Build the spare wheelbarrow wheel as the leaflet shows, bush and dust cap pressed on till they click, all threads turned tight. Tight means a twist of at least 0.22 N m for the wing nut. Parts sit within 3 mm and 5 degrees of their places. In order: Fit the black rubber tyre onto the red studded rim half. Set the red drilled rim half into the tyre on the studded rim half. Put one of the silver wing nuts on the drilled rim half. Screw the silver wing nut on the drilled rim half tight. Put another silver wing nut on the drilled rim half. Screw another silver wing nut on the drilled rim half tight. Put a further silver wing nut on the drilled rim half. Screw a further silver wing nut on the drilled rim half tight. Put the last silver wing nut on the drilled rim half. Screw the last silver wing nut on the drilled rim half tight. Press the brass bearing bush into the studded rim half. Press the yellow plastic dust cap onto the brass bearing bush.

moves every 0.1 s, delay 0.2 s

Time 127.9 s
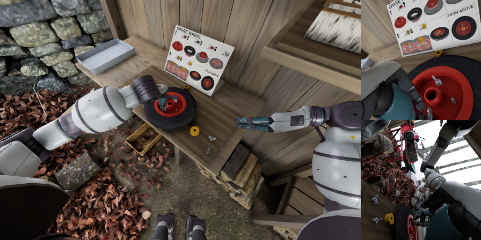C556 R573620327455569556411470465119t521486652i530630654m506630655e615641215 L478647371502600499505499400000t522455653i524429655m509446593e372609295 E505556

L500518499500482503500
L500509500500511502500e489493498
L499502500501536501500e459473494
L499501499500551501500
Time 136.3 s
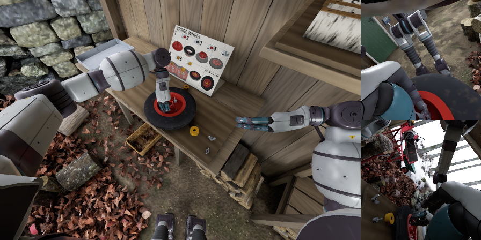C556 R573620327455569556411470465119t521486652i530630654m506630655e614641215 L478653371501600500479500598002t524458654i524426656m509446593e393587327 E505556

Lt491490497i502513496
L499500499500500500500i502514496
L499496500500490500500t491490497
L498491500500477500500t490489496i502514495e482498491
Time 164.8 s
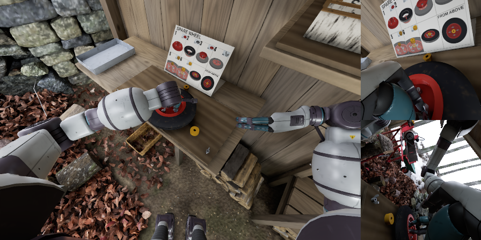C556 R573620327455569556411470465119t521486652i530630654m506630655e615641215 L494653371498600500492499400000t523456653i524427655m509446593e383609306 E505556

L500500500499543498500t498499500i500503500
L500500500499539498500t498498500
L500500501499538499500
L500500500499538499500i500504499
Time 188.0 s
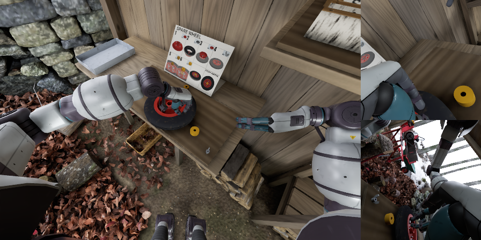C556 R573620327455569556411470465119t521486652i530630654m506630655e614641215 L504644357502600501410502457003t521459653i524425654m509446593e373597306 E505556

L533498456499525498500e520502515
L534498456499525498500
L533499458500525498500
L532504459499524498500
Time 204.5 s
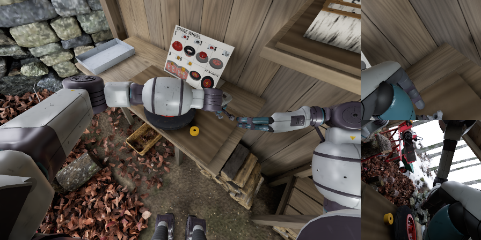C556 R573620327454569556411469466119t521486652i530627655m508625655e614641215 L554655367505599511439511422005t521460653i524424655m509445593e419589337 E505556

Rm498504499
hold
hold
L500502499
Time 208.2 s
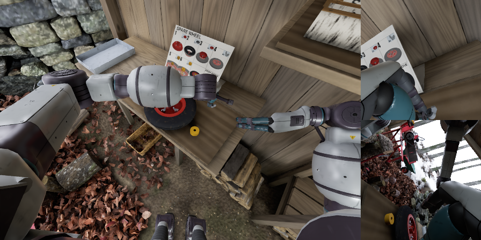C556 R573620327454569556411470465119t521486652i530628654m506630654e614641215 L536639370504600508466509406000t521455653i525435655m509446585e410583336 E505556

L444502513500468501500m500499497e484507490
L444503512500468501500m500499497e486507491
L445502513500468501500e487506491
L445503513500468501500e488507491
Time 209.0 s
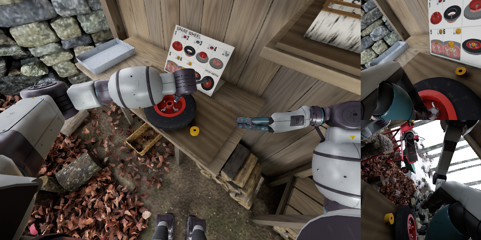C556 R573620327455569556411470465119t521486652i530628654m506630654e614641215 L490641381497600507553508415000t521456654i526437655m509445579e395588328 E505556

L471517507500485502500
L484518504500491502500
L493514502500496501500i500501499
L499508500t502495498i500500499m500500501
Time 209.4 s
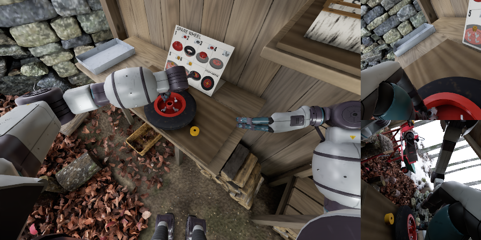C556 R573620327455569556411470465119t521486652i530628654m506630654e615641215 L475647385494600506575509434000t521456654i526437655m509445579e391592323 E505556

Lt501496499m500500503
Lm500501504
L500500500t501494499m500501504
Li500499500
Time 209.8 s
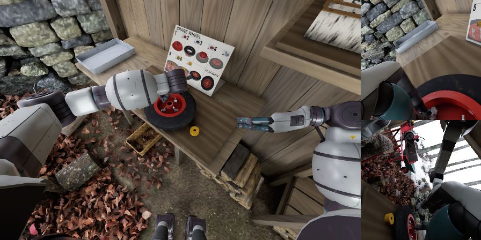C556 R573620327455569556411470465119t521486652i530628654m506630654e614641215 L474649385493600506575509435000t521457654i525437655m509445581e391593323 E505556

L499500501499500500500
L497499502498500499500
L496499503497500498500
L497499503497500498500
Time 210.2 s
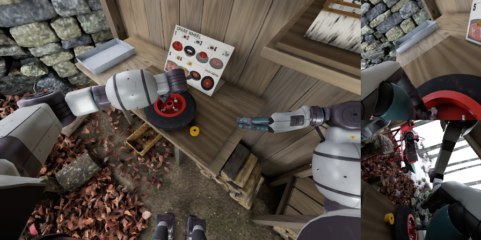C556 R573620327455569556411470465119t521486652i530628654m506630654e614641215 L474649385494600504575508434000t521456654i526437655m509446584e391593323 E505556

L498502502
L499504501
L500507500
L501507500
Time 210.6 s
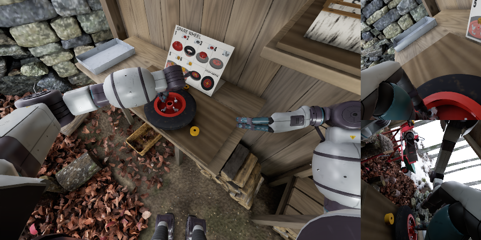C556 R573620327455569556411470465119t521486652i530628654m506630654e614641215 L473649386495600502575504434000t521456654i526437655m509446584e390593322 E505556

L500506500
L500504500
L500503500
L500502500
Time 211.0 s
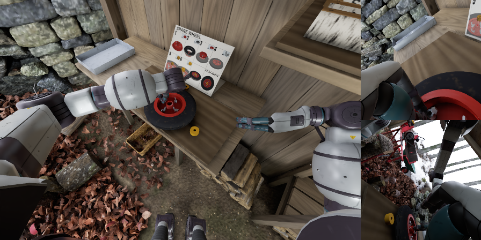C556 R573620327455569556411470465119t521486652i530628654m506630654e614641215 L473652386495600502575505434000t521456654i526437655m509446584e391594322 E505556

hold
hold
L502499501499500499500t501496499m500500501
L504498501t500499499m500500501e502497503
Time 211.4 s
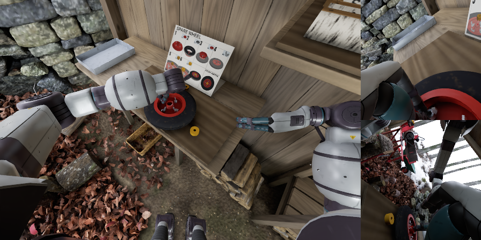C556 R573620327455569556411470465119t521486652i530628654m506630654e614641215 L473652386495600502575505434000t521456654i526437655m509446584e391594322 E505556

L506498502499500498500t500501500m500500499e503497503
L507498503500500497500i500499500m500500499
L507497504500500497500t501500500i500498501
L506499504499502498500t501500500i500497501
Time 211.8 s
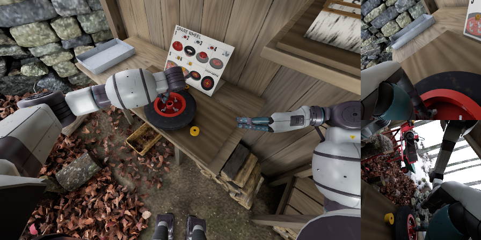C556 R573620327455569556411470465119t521486652i530628654m506630654e615641215 L475651387498600501575502434000t521458654i526437655m509446584e392594323 E505556

L504501503499513499500t500503500i499494502
L501503501500527500500i499492501m500500503
L499503500500542500500t500504500i499492500m500500506e460478486
L498501499500552500500i499495500m500500507
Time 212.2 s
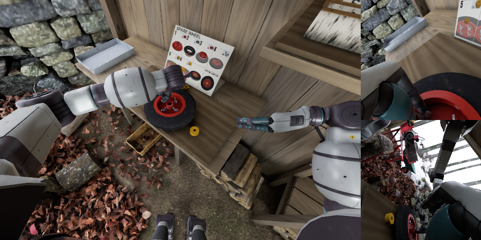C556 R573620327454569556411470465119t521486652i530628654m506630654e614641215 L477651388500600500567500426000t522458653i525433656m509446584e390593322 E505556

L499500499500556499500i499498500e451470477
L500499499500556499500t500499500m500500503
L500499500500551498500t500498500e465471482
L500500500500546498500t500497500
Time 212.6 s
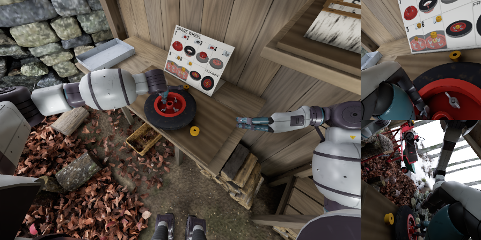C556 R573620327455569556411470465119t521486652i530628654m506630654e615641215 L477652388498600499501499400004t521461654i524428656m509446592e375583317 E505556

L500500500500541498500t500497500i500502499
L500500500500536498500t500497500
L500500500499532499500t500497500e496474505
L500499501499530499500t499497499
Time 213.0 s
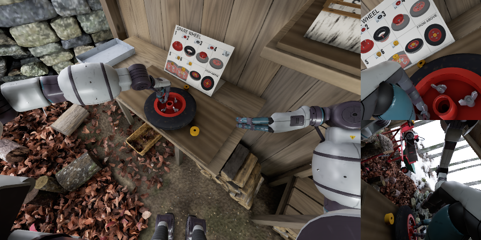C556 R573620327455569556411470465119t521486652i530628654m506630654e614641215 L477652388499600500442499419002t522459654i524427656m509446593e364573312 E505556

L500499501499530499500t499497499i500503499
L500500501499530499500i501504499
L500499501500529500500t499497499e508496510
L500500501500529500500
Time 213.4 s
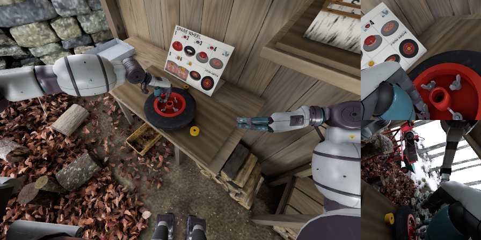C556 R573620327455569556411470465119t521486652i530628654m506630654e614641215 L477652388499600500413499451000t522457654i524427655m509446593e364565315 E505556

L501499501499532500500e515523506
L501499501499537500500e522540505
L501500500499542500500t498497499e530544509
L500501500499548500500
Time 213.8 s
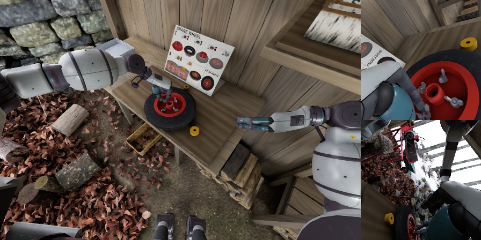C556 R573620327455569556411470465119t521486652i530628654m506630654e614641215 L477652388500600501400500500000t522457653i525429655m509446593e370572318 E505556

L501501499499553501500t498497499
L501500500500556502500
L501500500500556502500i500503499
L501500500499549502500e546492527
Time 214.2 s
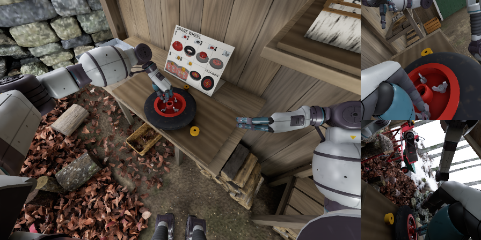C556 R573619327455569556411470465119t521486652i530628654m506630654e615641215 L477652387501600501419500558000t521456653i524428655m509446593e382579324 E505556

L501499500499538502500
L501495500499511502500
L500490500499483502500t500495499i501505499m500500499
L498487499500460501500t501491498i501508498m500501496e464499482
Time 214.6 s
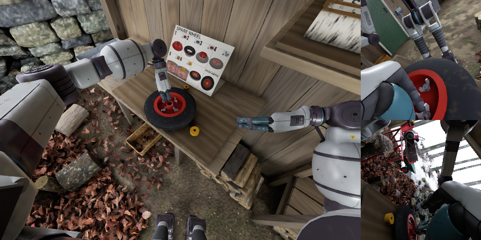C556 R573620327455569556411470465119t521486652i530628654m506630654e614641215 L477652388501600500467500594000t521456653i524429655m509446593e399577334 E505556

L498487499501447500500t500500501i499497501m500500501e450499473
L498491499500442499500t500503501e446500467
L499496500500443498500i499495501e449500465
L500499500501449498500e456498468
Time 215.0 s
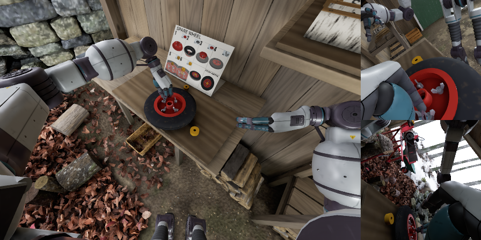C556 R573620327455569556411470465119t521486652i530628654m506630654e615641215 L477647388498600500414498551000t521454653i524430655m509446593e383577326 E505556

L500499500501455498500t500501500
L500500499501459498500
L499499500501461498500
L499499499501463498500e483505480
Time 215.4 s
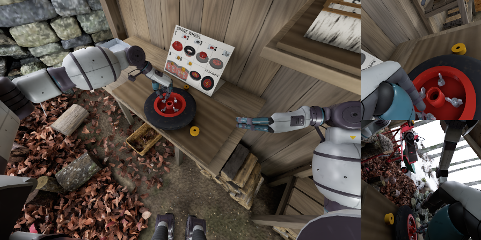C556 R573620327454569556411470465119t521486652i530628654m506630654e614641215 L477647388498600499400498494000t521455653i524428655m509446593e371576317 E505556

L500500499501464499500e490524478
L500501499501464499500e497537477
L500502500501462500500
L499500501502461500500
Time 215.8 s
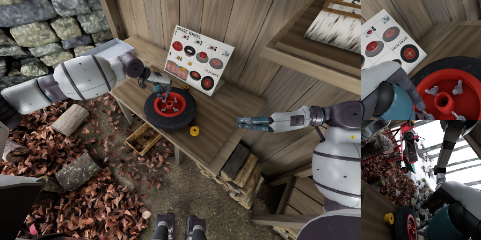C556 R573620327455569556411470465119t521486652i530628654m506630654e614641215 L477646388500600499417499444000t521455653i524428655m509446593e364579309 E505556

L500499500502459500500
L500501499501455500500
L501500500501451501500
L500500500501447501500
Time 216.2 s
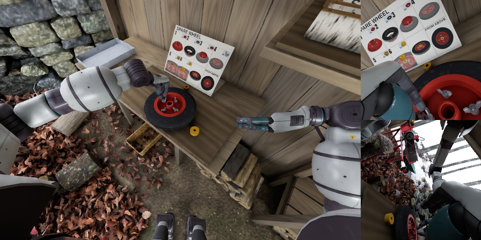C556 R573620327455569556411470465119t521486652i530628654m506630654e614641215 L477647388501600499460500408000t521455653i524428655m509446593e366590304 E505556

L501500500500444501500e548531519
L501503499500450501500e547522522
L501507500500460502500
L500513499500477503500
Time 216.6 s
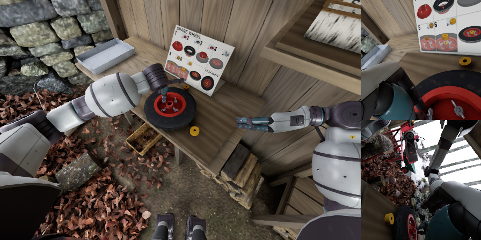C556 R573620327455569556411470465119t521486652i530628654m506630654e614641215 L477647388503600499533498406000t521455653i524428655m509446593e380603308 E505556

L500514499500493502500
L499510500501512502500e488493496
L499506500500529501500e473488489
L499501501500544501500
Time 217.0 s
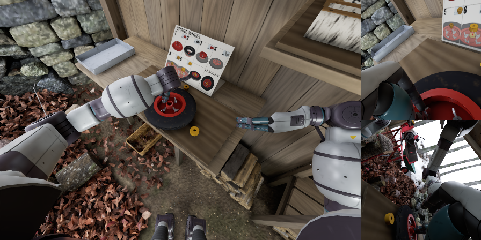C556 R573620327455569556411470465119t521486652i530628654m506630654e614641215 L477651387501600500556499417000t521455653i524428655m509446593e390609311 E505556

L499502499500553500500
L499499500500555499500
L499499500500553499500
L499499501500547498500i500502500e473469495
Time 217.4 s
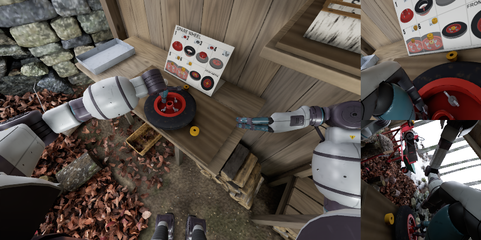C556 R573620327455569556411470465119t521486652i530628654m506630654e614641215 L477652388498600500496500400000t523456653i524427655m509446593e377601307 E505556

L499500501500541498500t498499500
L500499501500538498500i501503499
L500499501499536499500t498498500i501503499
L500499501499536499500t498498499i501503499e499473515
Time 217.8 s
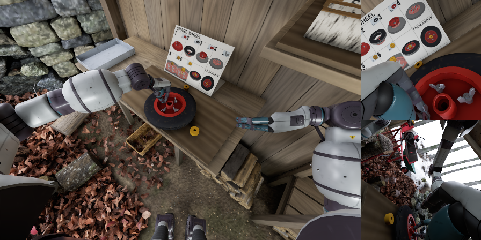C556 R573620327455569556411470465119t521486652i530628654m506630654e614641215 L477652388499600500437500423000t523457654i524427656m509446593e366589305 E505556

L500500501499536499500e503471519
L500499502500535499500t498498499i500504499
L500499501499536500500
L500499500499539500500t497497499
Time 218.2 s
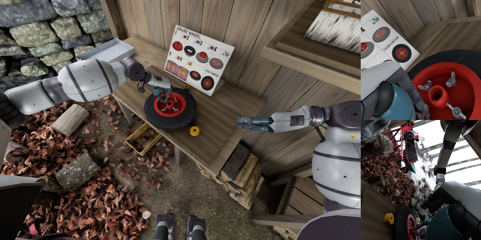C556 R573620327455569556411470465119t521486652i530628654m506630654e614641215 L477652388499600500407500464000t522456653i524428655m509446593e365579310 E505556

L501499501499541500500
L501500501499546500500e535502528
L501500500499553501500
L502500500499558501500
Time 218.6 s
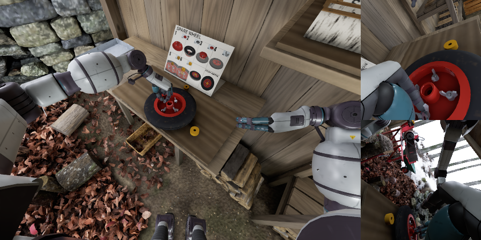C556 R573620327455569556411470465119t521486652i530628654m506630654e615641215 L477652388500600501402500518000t521456653i524428655m509446593e373580317 E505556

L502500500499559501500t499498500e554494535
L502499500499552502500
L501499500500542502500t500497500
L501500500500527502500
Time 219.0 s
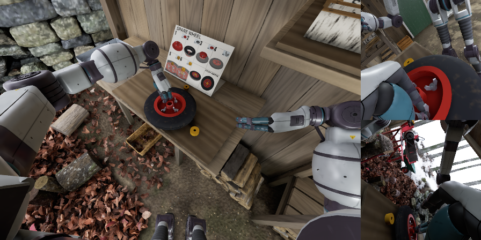C556 R573620327455570556411470465119t521486652i530628654m506630654e614641215 L477652387501600500451500587000t521455653i524428655m509446593e396579332 E505556

hold
Lt499498499i500503499
hold
hold
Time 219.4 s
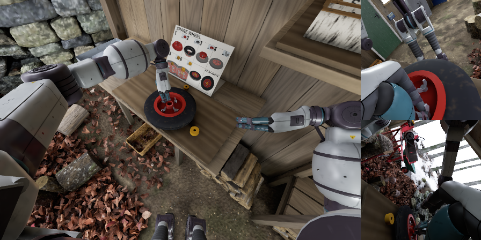C556 R573620327455569556411470465119t521486652i530628654m506630654e614641215 L477652388500600500473500596000t521455654i524429655m509446593e401578335 E505556

L500495500500489500500e490497496
L499490499500474500500e476498490
L497486499500459499500i500501499e461500481
L497488499500448499500t501499499i500499500e451503472
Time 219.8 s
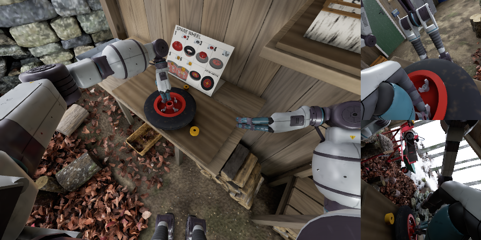C556 R573620327455569556411470465119t521486652i530628654m506630654e614641215 L477651387499600500463499593000t521455653i524430655m509446593e400578335 E505556

L498491500500443498500t501501500i500497501e447502467
L499495500500442498500e449500464
L499498500500447498500t500502501e455498467
L500498500501454498500
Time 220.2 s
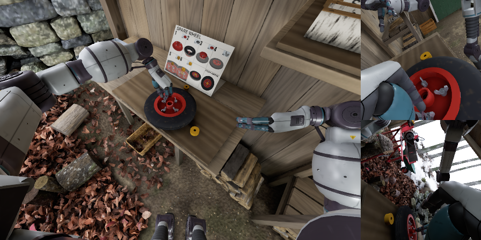C556 R573620327454569556411470465119t521486652i530628654m506630654e615641215 L477647388498600499406498535000t521454653i525429655m509446593e378577322 E505556

L500500500501459498500
L501499500502462498500
L500499499501463498500e482505480
L501500498501464498500e490523478
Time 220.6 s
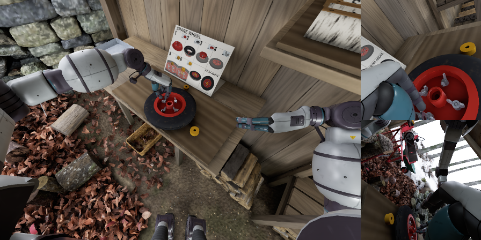C556 R573620327454569556411470465119t521486652i530628654m506630654e614641215 L476646388499600499402498481000t521456653i525429655m509446593e368576315 E505556

L500501499501463499500e497538477
L500500501501462500500
L500500500501462500500
L500498501502460500500
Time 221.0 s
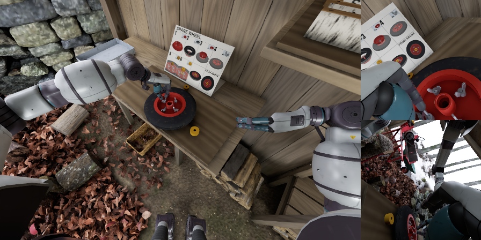C556 R573620327455569556411470465119t521486652i530628654m506630654e615641215 L477647387500600499425499434000t521456653i525429655m509446593e364583306 E505556

L500500500501456500500
L501501500501451501500
L501499500501446501500
L501501500501444501500
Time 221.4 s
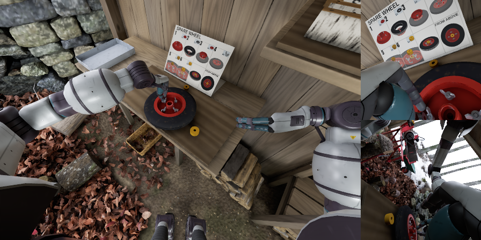C556 R573620327455569556411470465119t521486652i530628654m506630654e615641215 L476646388501600499474499403000t521456653i525429655m509446593e367593304 E505556

L501509499501449501500
L501518499500460502500e543526510
L500516499500488502500
L499507500500517502500
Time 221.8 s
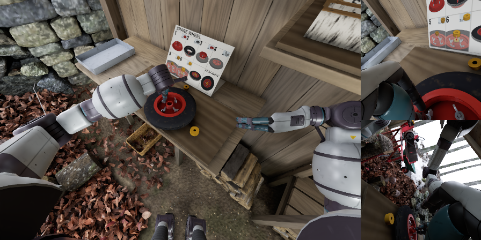C556 R573620327455569556411470465119t521486652i530628654m506630654e614641215 L477649387502600500546499411000t521456653i525429655m509446593e384607308 E505556

L498503500500540502500e461477489
L499501500500553501500
L499500500500556500500
L499500500500553499500e461466488
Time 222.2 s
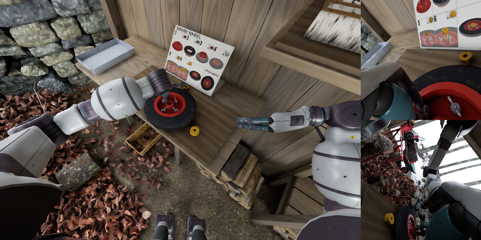C556 R573620327455569556411470465119t521486652i530628654m506630654e614641215 L477652388499600499518500402000t522456654i525428655m509446593e382606308 E505556

L499500500500548499500t499498499
L499499501500542498500t499498499i500502499
L499500500500539498500t498498499
L498499501499537499500i500503499
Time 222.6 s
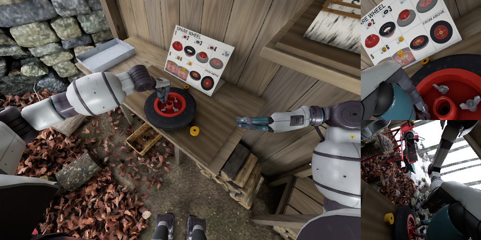C556 R573620327455569556411470465119t521486652i530628654m506630654e614641215 L477653388498600500448499414000t522456654i524427655m509446593e367593304 E505556

L499499501499536499500
L499499501499536499500t498498500
L499500501500536499500
L500500500499538500500
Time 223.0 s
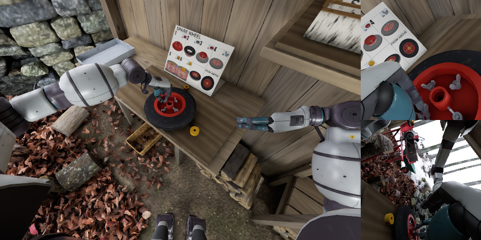C556 R573620327455569556411470465119t521486652i530628654m506630654e614641215 L477652388499600500413499451000t522456653i524427655m509446593e365585307 E505556

L500500500499540500500t498498499i500504500
L500500500499542500500t498498499
L500500500499548501500i500505499e535500530
L500500500499554501500
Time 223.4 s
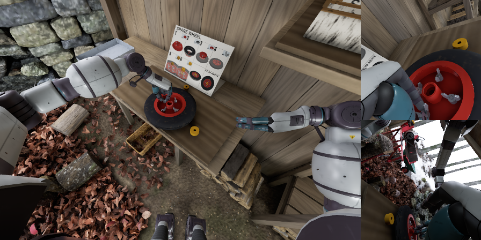C556 R573620327455569556411470465119t521486652i530628654m506630654e614641215 L477652388500600501400500504000t521455653i524427656m509446593e371585313 E505556

L501500500499558501500
L501500500499558501500e552489536
L500500500500552502500i500505498e545481532
L500499500500540502500t500499499
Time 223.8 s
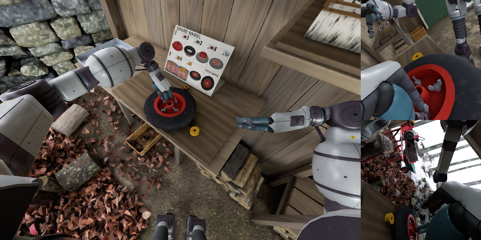C556 R573620327455569556411470465119t521486652i530628654m506630654e614641215 L477652387501600501430501572000t520455653i524428655m509446593e387585325 E505556

L500494500499512502500
L500489500499483501500t500499500
L498486500500460500500t500498500
L497488499500448500500i500499500
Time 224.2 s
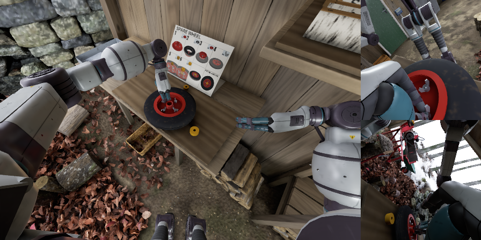C556 R573620327454569556411470465119t521486652i530628654m506630654e614641215 L477651387500600500461500592000t521455653i524431654m509446593e399580333 E505556

L498492499500443499500t501501500i500497501
L500495500500442498500
L500499500501447498500i499498501e456500466
L500499500501454498500
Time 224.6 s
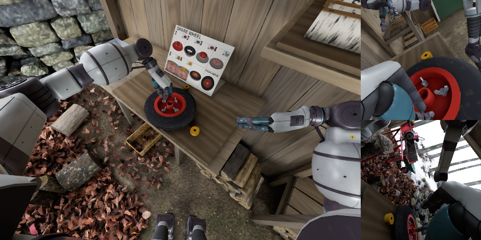C556 R573620327455569556411470465119t521486652i530628654m506630654e615641215 L477647388498600500410499543000t521455653i525430654m509446593e384582324 E505556

L500499500501458498500i500499500
L500501499501460498500
L500500499501461498500e484513478
L501500499501462499500e494533475
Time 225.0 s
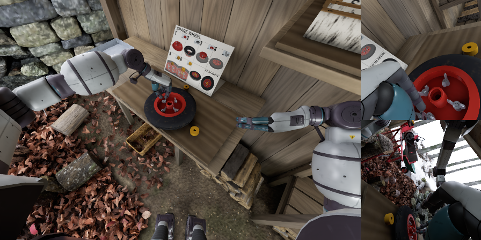C556 R573620327454569556411470465119t521486652i530628654m506630654e614641215 L476647388499600499402499478000t521455653i524429655m509446593e369582312 E505556

L501501499501461499500e503543476
L501499501502460500500
L500499501502458500500
L501500500501455500500
